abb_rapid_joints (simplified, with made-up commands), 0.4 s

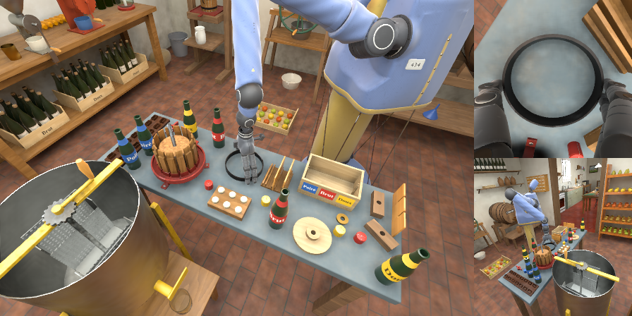R joints 29 121 -72 120 -44 5 91, 260 -781 19, 0 0 -100, 99 11 0, 152, tips 0 -100 172, 15 99 174, -15 98 174. Torso joints 609. Base. Camera 919 -941 824, -65 12 -75, 18 98 1
MoveAbsJ [28.8,120.5,-72.2,120.2,-43.7,5.4,91.0], v10, fine, tool0;
g_MoveTo 152.3;
Set_thumb [0.0,-100.1,171.7];
Set_index [15.2,98.9,173.7];
Set_middle [-15.2,97.9,173.9];
Set_torso [609.2];
Set_base [0.0,0.0,0.0];

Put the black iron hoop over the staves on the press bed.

MoveAbsJ [28.9,121.4,-71.5,120.5,-44.2,6.2,91.1], v10, fine, tool0;
Set_thumb [0.0,-79.0,180.0];
Set_index [15.2,79.9,180.8];
Set_middle [-15.2,81.3,180.3];
Set_base [0.0,0.1,0.0];
